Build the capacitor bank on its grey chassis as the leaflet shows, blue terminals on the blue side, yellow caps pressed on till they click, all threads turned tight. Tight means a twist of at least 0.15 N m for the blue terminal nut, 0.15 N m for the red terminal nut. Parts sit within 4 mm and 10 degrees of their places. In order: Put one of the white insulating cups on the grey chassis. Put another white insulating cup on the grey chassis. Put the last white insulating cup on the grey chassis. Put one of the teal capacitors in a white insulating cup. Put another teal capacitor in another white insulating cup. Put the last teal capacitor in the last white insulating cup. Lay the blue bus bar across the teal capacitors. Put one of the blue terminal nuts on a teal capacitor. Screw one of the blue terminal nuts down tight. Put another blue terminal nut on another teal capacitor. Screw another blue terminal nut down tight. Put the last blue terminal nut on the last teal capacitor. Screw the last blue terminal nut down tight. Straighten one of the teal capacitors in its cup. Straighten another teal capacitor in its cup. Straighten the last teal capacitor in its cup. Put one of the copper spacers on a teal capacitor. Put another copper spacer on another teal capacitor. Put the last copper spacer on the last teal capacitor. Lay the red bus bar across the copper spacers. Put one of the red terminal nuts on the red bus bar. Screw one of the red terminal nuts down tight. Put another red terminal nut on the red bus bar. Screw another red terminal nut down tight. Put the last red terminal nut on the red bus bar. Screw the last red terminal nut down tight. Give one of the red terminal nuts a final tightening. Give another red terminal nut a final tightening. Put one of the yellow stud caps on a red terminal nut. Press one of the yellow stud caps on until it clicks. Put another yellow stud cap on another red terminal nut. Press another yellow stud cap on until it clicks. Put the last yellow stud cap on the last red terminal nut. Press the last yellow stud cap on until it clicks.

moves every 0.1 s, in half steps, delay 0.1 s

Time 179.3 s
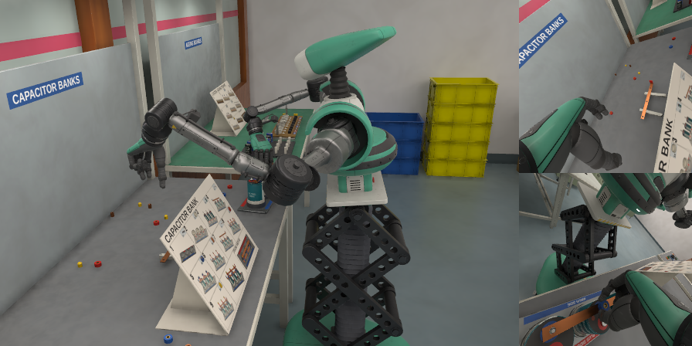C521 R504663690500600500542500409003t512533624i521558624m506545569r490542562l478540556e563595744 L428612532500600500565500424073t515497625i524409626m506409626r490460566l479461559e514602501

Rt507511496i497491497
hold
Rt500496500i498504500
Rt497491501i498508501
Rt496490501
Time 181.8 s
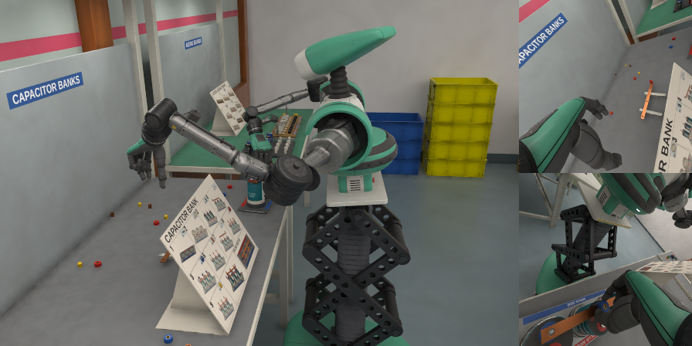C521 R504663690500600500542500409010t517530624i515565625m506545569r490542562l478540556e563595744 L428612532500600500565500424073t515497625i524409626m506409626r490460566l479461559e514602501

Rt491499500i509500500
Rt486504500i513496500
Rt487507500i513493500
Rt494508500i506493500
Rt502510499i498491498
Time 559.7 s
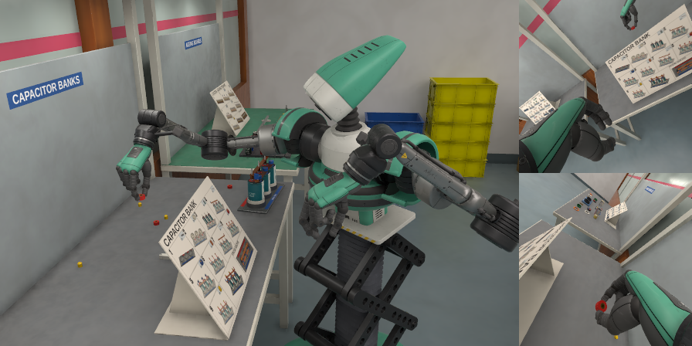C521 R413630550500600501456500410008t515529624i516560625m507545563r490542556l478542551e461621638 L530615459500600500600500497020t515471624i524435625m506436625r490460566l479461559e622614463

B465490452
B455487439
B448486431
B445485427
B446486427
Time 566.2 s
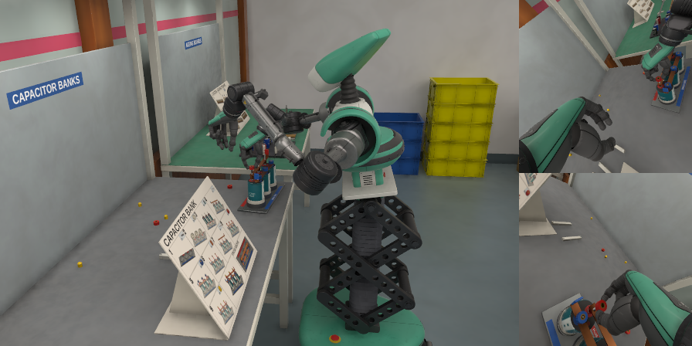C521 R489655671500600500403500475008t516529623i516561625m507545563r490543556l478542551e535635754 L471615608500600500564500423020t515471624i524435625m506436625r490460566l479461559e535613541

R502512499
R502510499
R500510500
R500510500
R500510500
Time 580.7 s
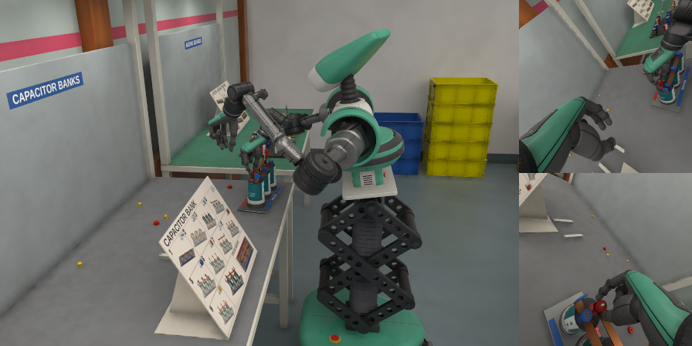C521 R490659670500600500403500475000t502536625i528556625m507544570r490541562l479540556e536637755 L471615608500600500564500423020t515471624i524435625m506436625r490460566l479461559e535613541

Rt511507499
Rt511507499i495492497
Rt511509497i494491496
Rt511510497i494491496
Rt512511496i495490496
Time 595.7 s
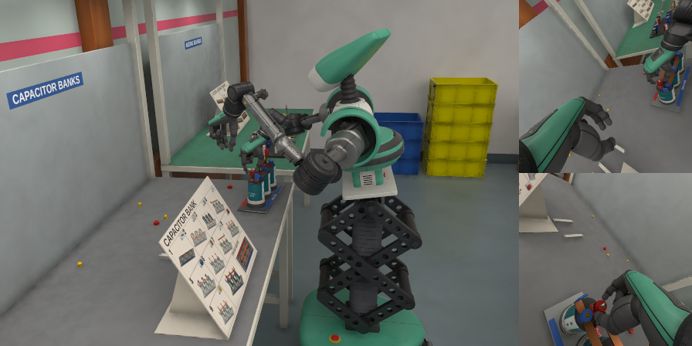C521 R490659670500600500403500475014t515526625i517566626m507544570r490541562l479540556e536637755 L471615608500600500564500423020t515471624i524435625m506436625r490460566l479461559e535613541

Rt490507500i509493500
Rt498508500i502492499
Rt506511499i496489497
Rt510512498i494488496
Rt511508499i495492497
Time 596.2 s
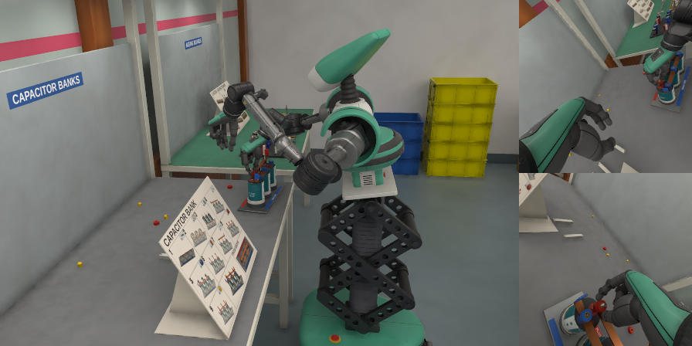C521 R490659670500600500403500475000t503535625i528556625m507544570r490541562l479540556e536637755 L471615608500600500564500423020t515471624i524435625m506436625r490460566l479461559e535613541

Ri495492497
Rt511507499i495492497
Rt511508498i495491497
Rt511510497i494491496
Rt511511497i494490496
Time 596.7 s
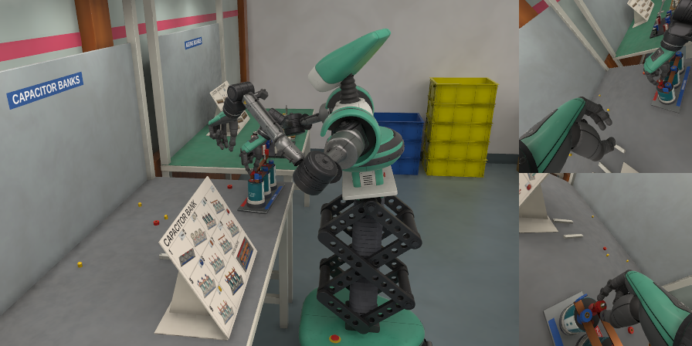C521 R490659670500600500403500475003t507533625i525558626m507544570r490541562l479540556e536637755 L471615608500600500564500423020t515471624i524435625m506436625r490460566l479461559e535613541

Rt511512496i495489496
Ri497488496
Rt508514495
Rt503500500i498501500
Rt502497500i499504500
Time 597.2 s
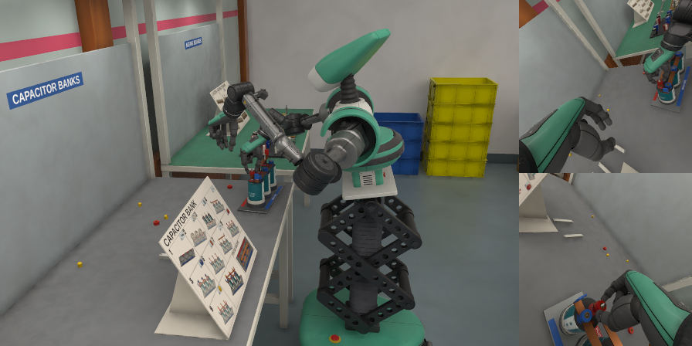C521 R490659670500600500403500475007t515530625i516561626m507544570r490541562l479540556e536637755 L471615608500600500564500423020t515471624i524435625m506436625r490460566l479461559e535613541

Rt501496500i499505500
Rt497497499i503503499
Rt490500500i509500500
R500500500t486504500i513496500
Rt487507500i512494500
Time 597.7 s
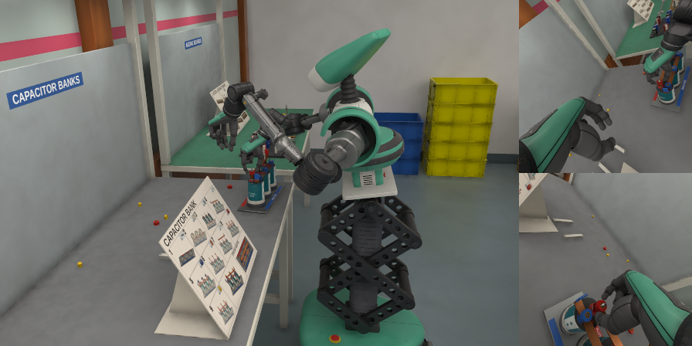C521 R490659670500600500403500475013t513526625i519566626m507544570r490541562l479540556e536637755 L471615608500600500564500423020t515471624i524435625m506436625r490460566l479461559e535613541

Rt494508499i505493499
Rt503510499i498490498
Rt509512499i493487497
Rt511508500
Rt511507499
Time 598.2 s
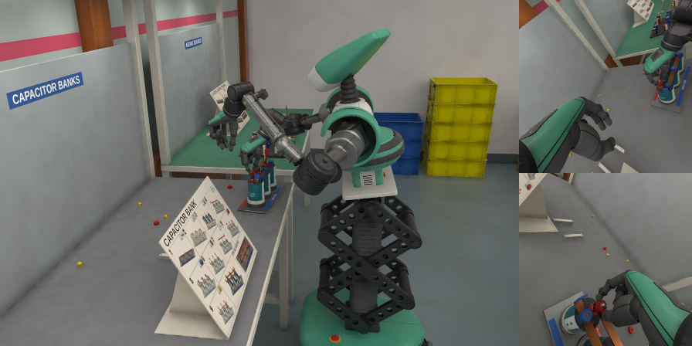C521 R490659670500600500403500475000t503536625i527556626m507544570r490541562l479540556e536637755 L471615608500600500564500423020t515471624i524435625m506436625r490460566l479461559e535613541

Ri496492497
Rt511508498i495492496
Rt511509497i494491496
Rt511510497i494491496
Rt511511496i495490496
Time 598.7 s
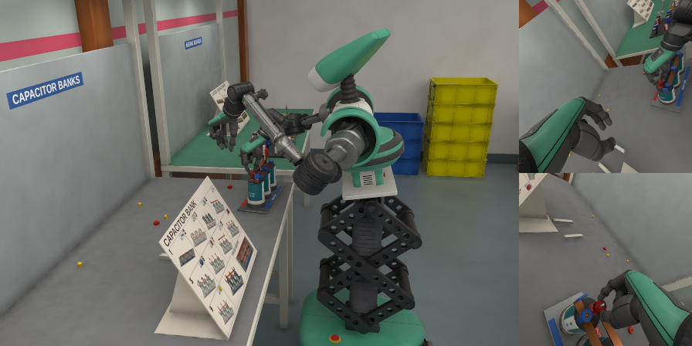C521 R490659670500600500403500475004t507533625i523559626m507544570r490541562l479540556e536637755 L471615608500600500564500423020t515471624i524435625m506436625r490460566l479461559e535613541

Rt510513496i496489496
Rt509514496
Rt504500500i498501500
Rt502498500i499503500
Rt501496500i499505500
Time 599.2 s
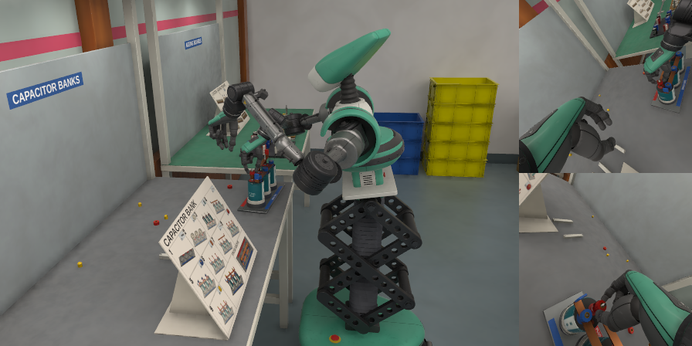C521 R490659670500600500403500475008t516530625i515562626m507544570r490541562l479540556e536637755 L471615608500600500564500423020t515471624i524435625m506436625r490460566l479461559e535613541

Rt499497499i501503499
Rt493499500i506501500
Rt487503500i511497500
Rt486506500i513494500
Rt491507500i508493500
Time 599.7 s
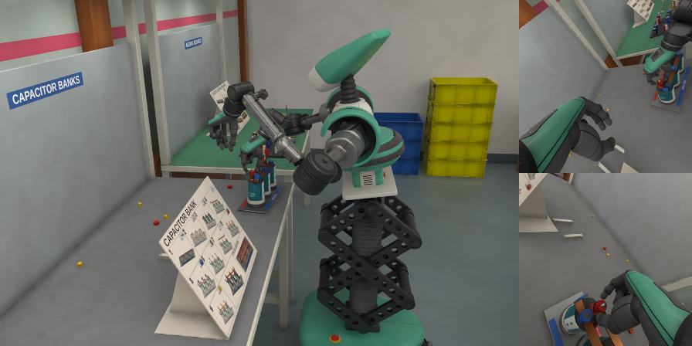C521 R490659670500600500403500475012t509527625i522565626m507544570r490541562l479540556e536637755 L471615608500600500564500423020t515471624i524435625m506436625r490460566l479461559e535613541

Rt500509499i501492499
Rt507512498i495489497
Rt510512498i494488496
Rt511507499i495491497
Ri495492497
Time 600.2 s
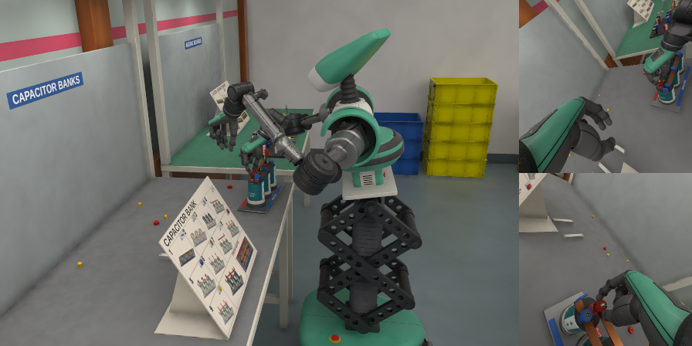C521 R490659670500600500403500475000t503537624i527556625m507544570r490541562l479540556e536637755 L471615608500600500564500423020t515471624i524435625m506436625r490460566l479461559e535613541

Rt511507499i495492497
Rt511509497i495491496
Rt512510497i495491496
Ri495490496
Rt511512496i495489496
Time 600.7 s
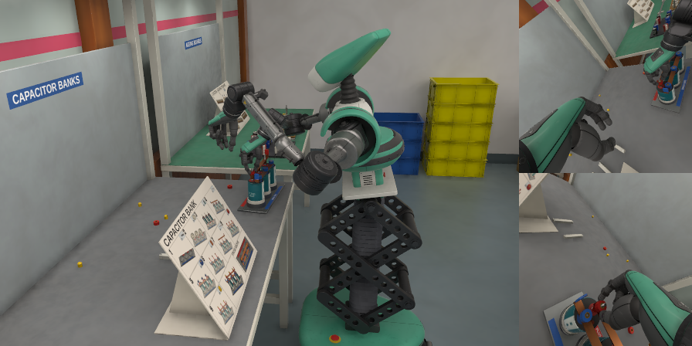C521 R490659670500600500403500475004t508532625i523560626m507544570r490541562l479540556e536637755 L471615608500600500564500423020t515471624i524435625m506436625r490460566l479461559e535613541

hold
Rt508514496
Rt503499500i498502500
Rt502496500i498505500
hold
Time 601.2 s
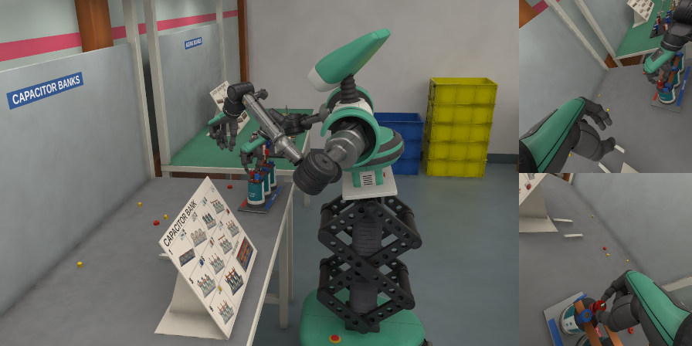C521 R490659670500600500403500475009t516529625i515563626m507544570r490541562l479540556e536637755 L471615608500600500564500423020t515471624i524435625m506436625r490460566l479461559e535613541

Rt496498500i504503500
Rt489501500i510499500
Rt485505500i513495500
Rt488507500i511493500
Rt497508499i504492499
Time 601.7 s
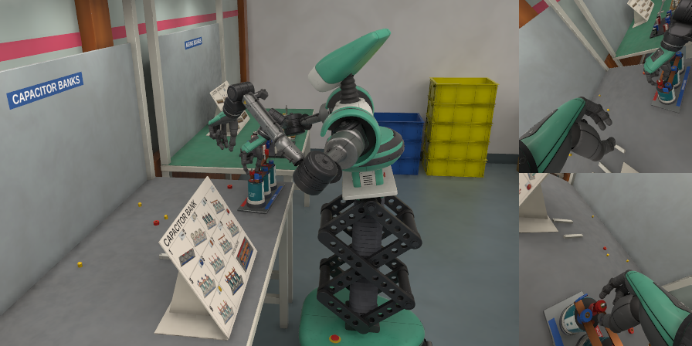C521 R490659670500600500403500475011t506528625i525564626m507544570r490541562l479540556e536637755 L471615608500600500564500423020t515471624i524435625m506436625r490460566l479461559e535613541

Rt505511499i497490498
Rt510512498i493488496
Rt511508499i494491497
Rt511507499i495492497
hold
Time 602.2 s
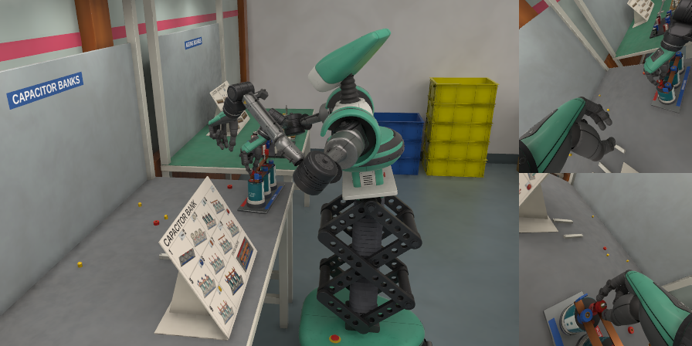C521 R490659670500600500403500475000t503536625i527557626m507544570r490541562l479540556e536637755 L471615608500600500564500423020t515471624i524435625m506436625r490460566l479461559e535613541

Rt511509497i496491496
Rt511510497i495491496
Rt511510497i494490496
Rt511511496i494490496
Rt510513496
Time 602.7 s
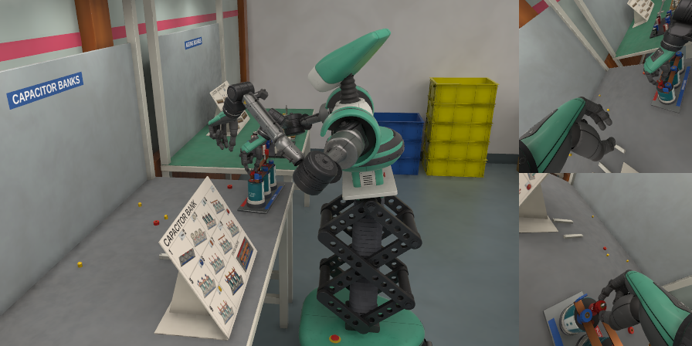C521 R490659670500600500403500475005t509532625i521560626m507544570r490541562l479540556e536637755 L471615608500600500564500423020t515471624i524435625m506436625r490460566l479461559e535613541

hold
Rt503500500i498501500
Rt502497499i498504500
Rt502496500i499505500
Rt498497500i501503500
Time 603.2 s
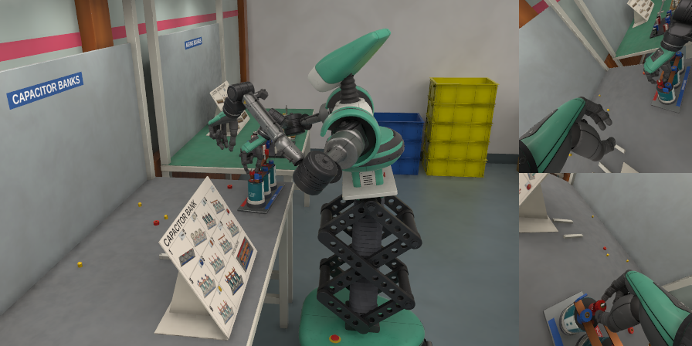C521 R490659670500600500403500475010t516529625i515564626m507544570r490541562l479540556e536637755 L471615608500600500564500423020t515471624i524435625m506436625r490460566l479461559e535613541

Rt492499500i508500500
R501500502t486503500i512496500
Rt487507500i513494500
Rt493508499i507493499
Rt502510499i500491498
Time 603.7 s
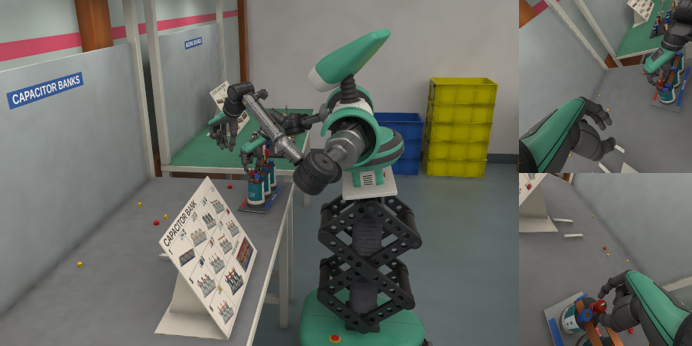C521 R490659670500600500403500475007t502531625i529562626m507544570r490541562l479540556e537637755 L471615608500600500564500423020t515471624i524435625m506436625r490460566l479461559e535613541

R500500500t508512499i494488497
Rt509511499i493488497
Rt510507499i494491497
R500500500t511507499i495492497
Rt511507498i495491496
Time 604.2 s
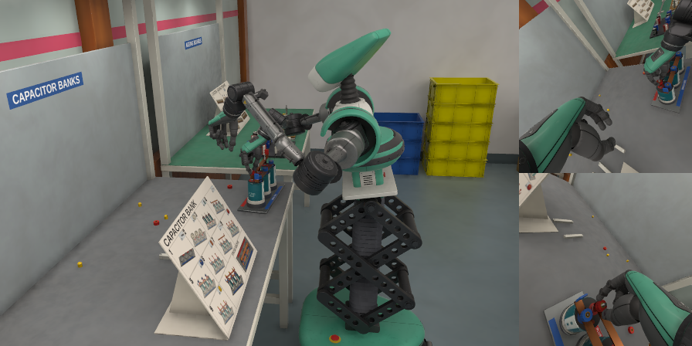C521 R490659670500600500403500475001t504535625i526557626m507544570r490541562l479540556e537637755 L471615608500600500564500423020t515471624i524435625m506436625r490460566l479461559e535613541

Rt511509497i495491496
Rt511510497i495490496
Rt511511497i495489496
Rt510512496i496489496
Rt509513496i497488496
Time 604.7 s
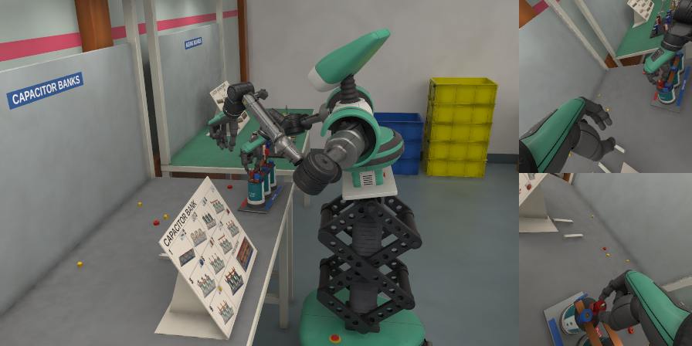C521 R490659670500600500403500475006t511531625i520561626m507544570r490541562l479540556e537637755 L471615608500600500564500423020t515471624i524435625m506436625r490460566l479461559e535613541

hold
Rt502498500i498502500
Rt501496500i499505500
Rt499496499i500504499
Rt494498499i505502499
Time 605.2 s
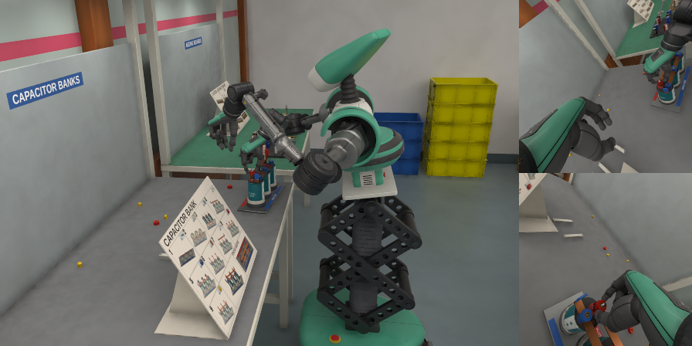C521 R490659670500600500403500475010t517529625i515564626m507544570r490541562l479540556e537637755 L471615608500600500564500423020t515471624i524435625m506436625r490460566l479461559e535613541

Rt488501500i511499500
Rt486505500i513495500
Rt490507500i510493500
Rt498509499i502492499
Rt506511499i496489498
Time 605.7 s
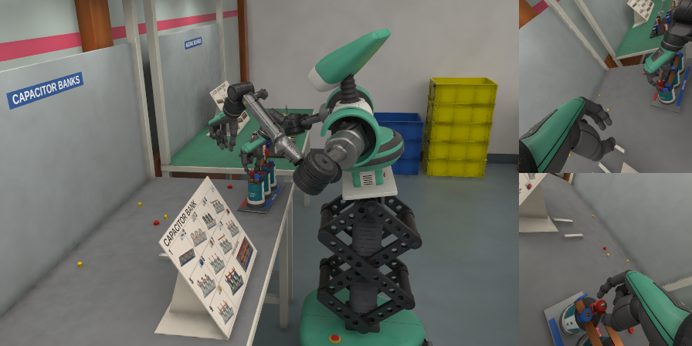C521 R490659670500600500403500475007t502531625i529561626m507544570r490541562l479540556e537637755 L471615608500600500564500423020t515471624i524435625m506436625r490460566l479461559e535613541

Rt509512499i493487497
Rt511507500i495491498
Ri495492497
Rt511508498
Rt511509498i495491496
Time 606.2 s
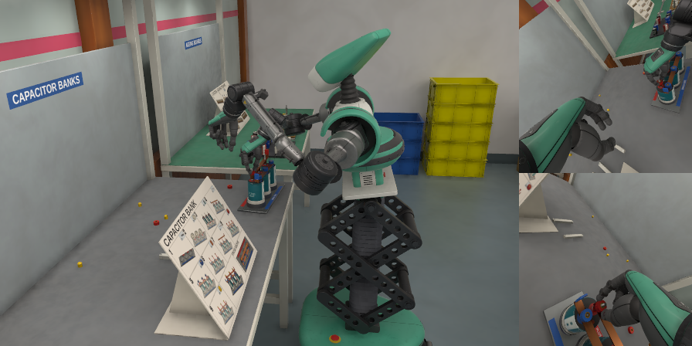C521 R490659670500600500403500475001t505534625i526558626m507544570r490541562l479540556e537637755 L471615608500600500564500423020t515471624i524435625m506436625r490460566l479461559e535613541

Rt511509497i494491496
Rt511510496
Rt511512496i495489496
hold
Rt508513496
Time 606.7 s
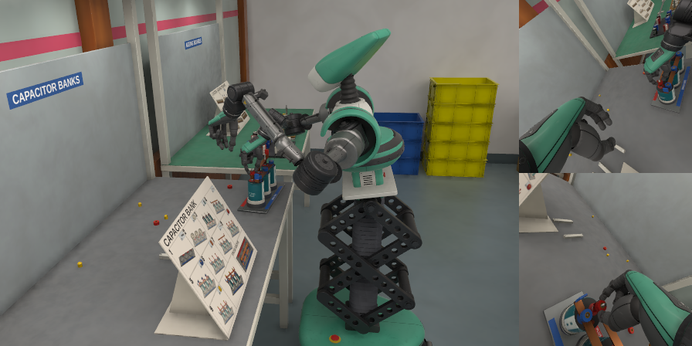C521 R490659670500600500403500475006t512531625i519561626m507544570r490541562l479540556e537637755 L471615608500600500564500423020t515471624i524435625m506436625r490460566l479461559e535613541

Rt504499500i498501500
Rt503496500i498504500
Rt502496500i499504500
Rt497497499i503503499
Rt490500499i508500499
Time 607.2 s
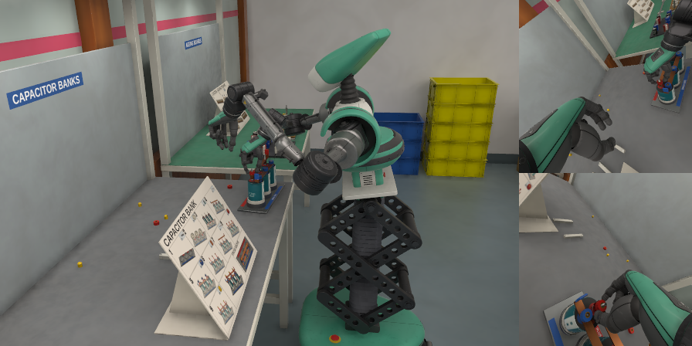C521 R490659670500600500403500475013t517527625i515565626m507544570r490541562l479540556e537637755 L471615608500600500564500423020t515471624i524435625m506436625r490460566l479461559e535613541

Rt485504500i512496500
Rt487507500i512494500
Rt495508500i506493500
Rt503510499i498490498
Rt509512499i493487497
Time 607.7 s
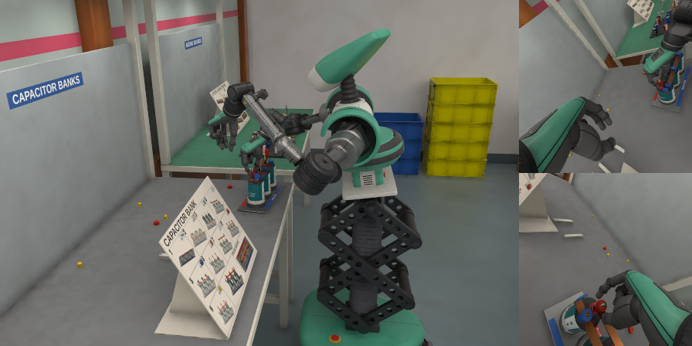C521 R490659670500600500403500475004t501533625i530560626m507544570r490541562l479540556e537637755 L471615608500600500564500423020t515471624i524435625m506436625r490460566l479461559e535613541

Rt511508499
Ri495492497
Rt511508499
Rt511508498i495492496
Rt511509497i494491496
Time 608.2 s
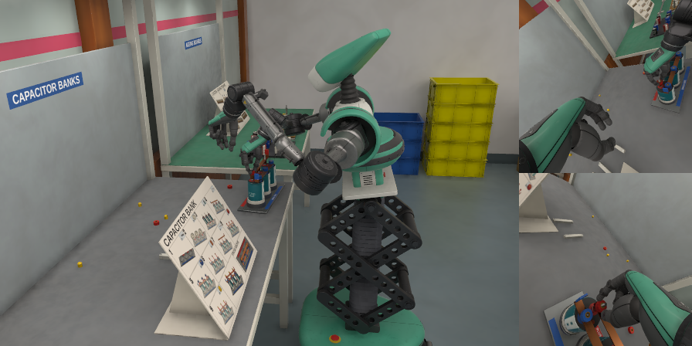C521 R490659670500600500403500475001t505534625i526557626m507544570r490541562l479540556e537637755 L471615608500600500564500423020t515471624i524435625m506436625r490460566l479461559e535613541

Rt512510497i494490496
Rt512511497i495489496
Rt511512496i496489496
Rt510513496
Rt506513496
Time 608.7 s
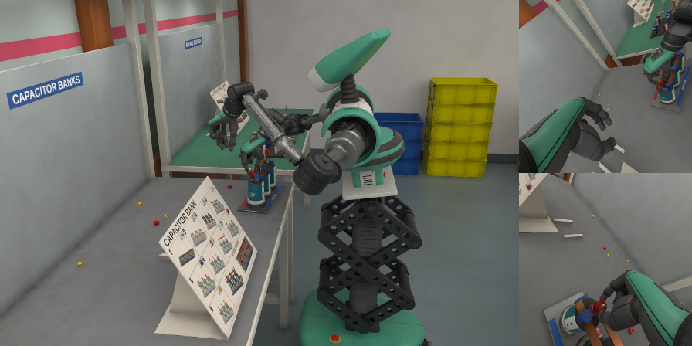C521 R490659670500600500403500475006t511531625i518561626m507544570r490541562l479540556e537637755 L471615608500600500564500423020t515471624i524435625m506436625r490460566l479461559e535613541

Rt505508498i500493498
Rt505499499i499501499
Rt505495500i498505500
hold
hold
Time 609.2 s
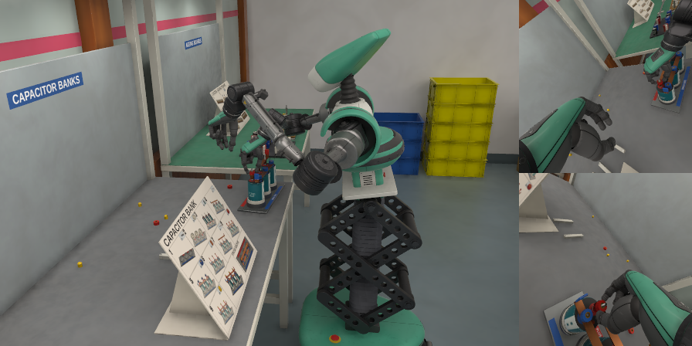C521 R490659670500600500403500475012t516528624i515565626m507544570r490541562l479540556e537637755 L471615608500600500564500423020t515471624i524435625m506436625r490460566l479461559e535613541

Rt499499500i500501500
Ri501501500
Rt500501500i500500499
Rt499500500i500501500m500500502r500500502l500500501
Rm499500502l500500502
Ri500501500m499500502r500500502
Rt500498500i500501500m500500502r500500502l500500502
Rm500500502
Rt500499500i500501500r500499501l500499501
Rm500500501
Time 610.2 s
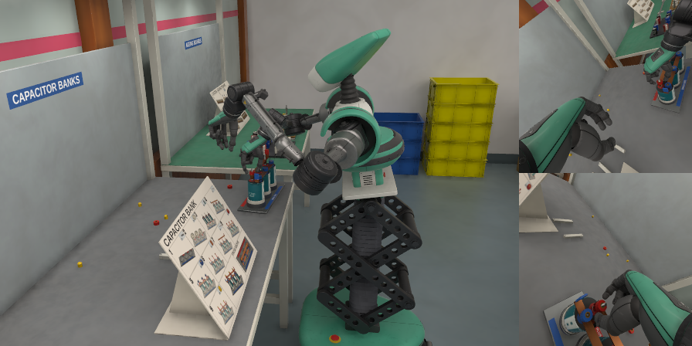C521 R490659670500600500403500475016t515525624i515569626m506544574r490540566l479539559e537637755 L471615608500600500564500423020t515471624i524435625m506436625r490460566l479461559e535613541

hold
Rl501500500
hold
R500498500
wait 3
Lt500502501i500497501
Lt500511502i499487503m499508494
Lt500525502i498472502m499521474
Lt500534499i495467498m500520458
Lt500529497i495475496m501509462
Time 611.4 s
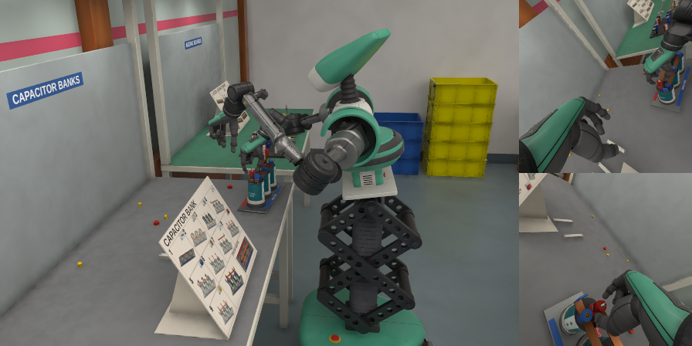C521 R490659670500600500403500475016t515525624i515569626m506544574r490540566l479539559e536637755 L471615608500600500564500423048t515495626i522407628m505457597r490460566l479461559e535613541

Li493487496m501501481
Lt500507498m501501494
Lm500499496
Lt500497501i500501500
R500484500 L499502517500502500500t500490501i500506502m500499498
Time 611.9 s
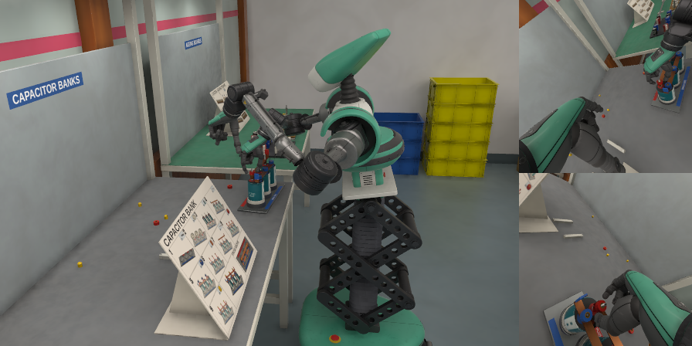C521 R490659670500600500403500475016t515525624i515569626m506544574r490540566l479539559e536637755 L471615608500600500564500423071t515511623i515395624m506456575r490460566l479461559e535613541

R501460502 L497508542500504500500t500485501i500511501
R503442513 L496522571500508500500t500488500i500515501
R505436533500496500500 L494538590500510500500t500490500i500511500
R505440560500494500500e523468547 L495550600500514500500t500488500i500511500
R507444584500492500500 L495556603500514500500t500486500i500512500
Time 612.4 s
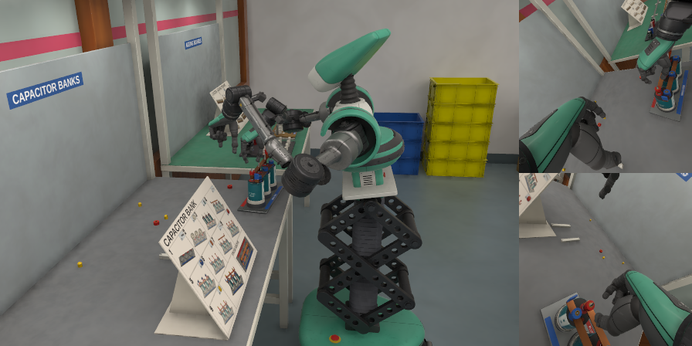C521 R490648674500600500404500473016t515525624i515569626m506544574r490540566l479539559e536633756 L470620623500600500559500419044t515493625i515412626m506456574r490460566l479461559e527617546

R511452600500490500500 L495560600500516500500t500488500i500511500
R512456604500488500500 L495560600501516502500t500501500i500503500
R512462604500488500500 L495562597501516502500t500497499i500505499m500500499r500500499l500500499
R510464606500488500500 L494562599501516502500t500500499i500503500m500500499r499500500l500499500
R512466607500488500500 L494562599500518500500t500496500i500505500m500500501r499500500
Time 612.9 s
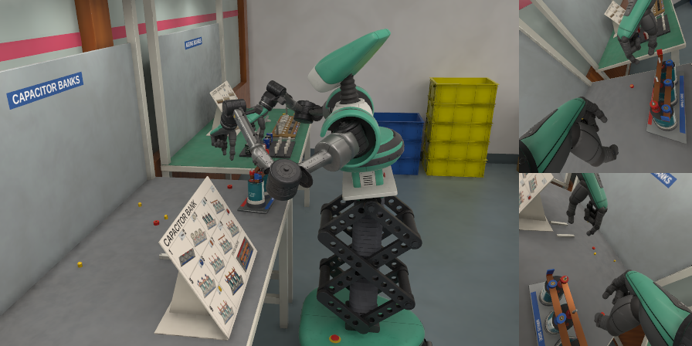C521 R493635702500600499407499464016t515525624i515569626m506544574r490540566l479539559e555626776 L468637651500600500545500411026t515481624i515425625m506456574r490460566l478461559e513627563

R510468608500488500500 L492564597500518500500t500499500i500501500m500500501r500500501l500500501e469524565
R510470608500488500500 L494564596501518502500t500494500i500505499m500500499r500500499l501500499
R512472607500490500500 L494564596501516502500t500499500i500501500m500500499r501500500l501500500
R512476607502490499500 L494564596503516500500t500498500i500502500
R510482606503490500500 L494564596503518500500t501494499i501507499m500500498r500500498l500500499
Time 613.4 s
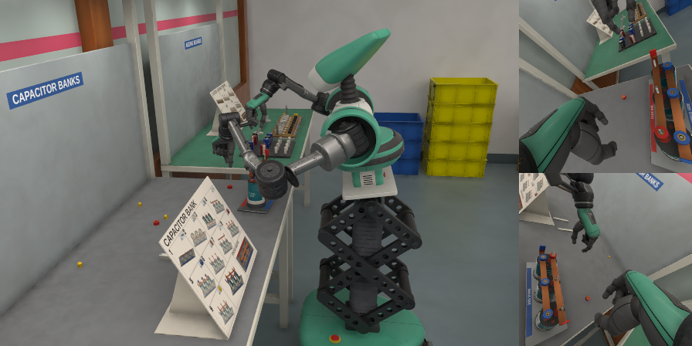C521 R495628727500600499411499455016t515525624i515569626m506544574r490540566l479539559e574621784 L467652674500600499532499405021t515478624i515428625m506457573r490460566l479461559e507632577

R508492591501492502500 L494564596501518502500t500500501i500499500m500500501r499500500l500500501
R507504568500496500500 L494564596501516502500t500502501r500500501l500500501
R504508541 L492564597501514502500i499496501r500500501
R502504517 L491566596501514502500t500501500
L493566594501514502500
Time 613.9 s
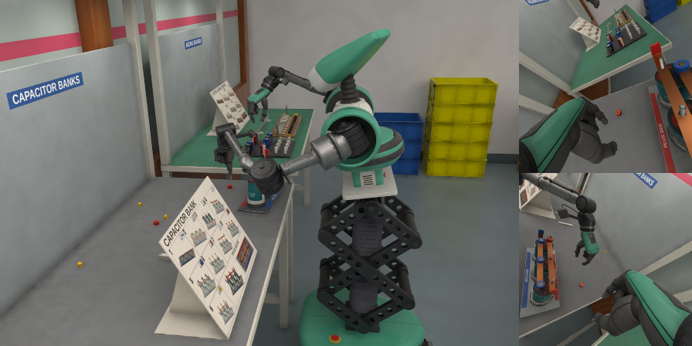C521 R497628745499600499413499451016t515525624i515569626m506544574r490540566l479539559e588614787 L465669698500600500518499402021t515478625i515428625m506457574r490460566l479461560e503638599

L493564592501514502500
L495554579501510502500
R500500500500498500500 L495540561501506502500
L495524537501504502500
hold
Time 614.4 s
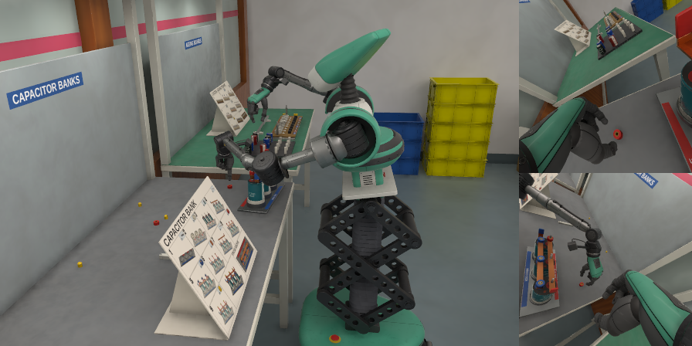C521 R497628745499600499413499450016t515525624i515569626m506544574r490540566l479539559e588614787 L464683718500600499508499400021t515478625i515428626m506457574r490460566l479461560e506639621

L498500501
L499498498
hold
hold
L499508498
L498522494
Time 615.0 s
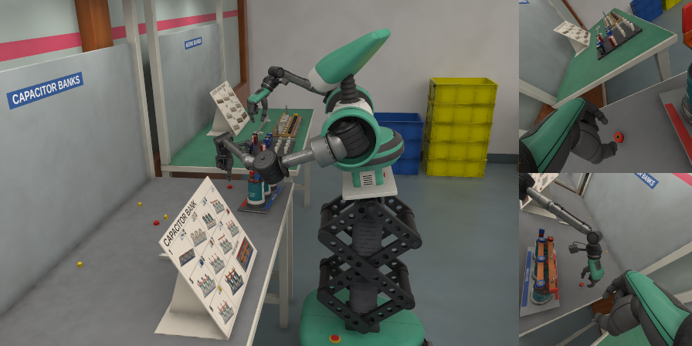C521 R497628745500600499413499450016t515525624i515569626m506544574r490540566l479539559e588614787 L463684719500600500508500400021t515478625i515428626m506457574r490460566l479461560e506639624

L498534494
L499538496e503510497
L500536500
L499532498
L501522502502500499500
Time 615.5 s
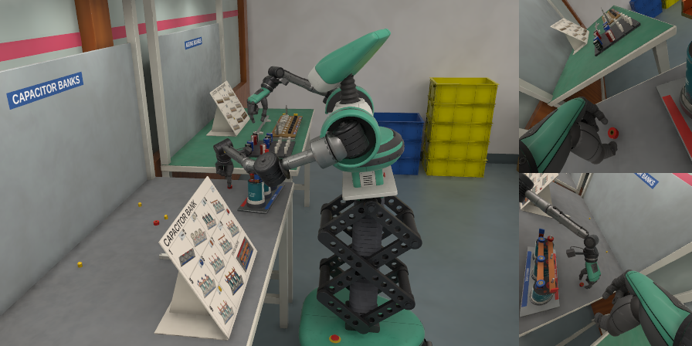C521 R497628745500600499413499450016t515525624i515569626m506544574r490540566l479539559e588614787 L463692718500600499508500400021t515478625i515428626m506457574r490460566l479461560e508642624

hold
hold
Lt500498500i500501500
Lt500494500i500506500
Lt500494500
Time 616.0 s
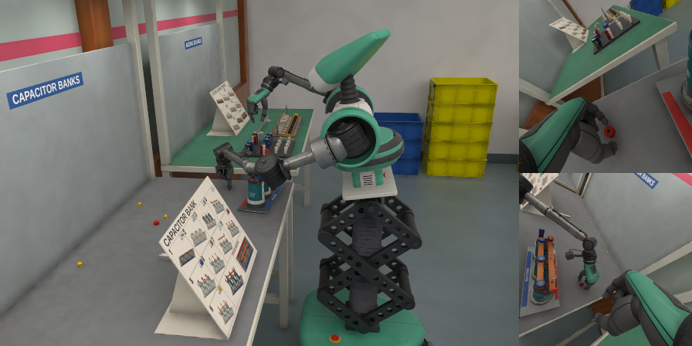C521 R497628745500600499413499450016t515525624i515569626m506544574r490540566l479539559e588614787 L463694718500600500508500400018t515476625i515429626m506457574r490460566l479461560e508642624

Lt500494500i500506500
Lt500495500i500506500
Lt500495500i500506500
Lt500495500
Lt500496498i501505498l500500499
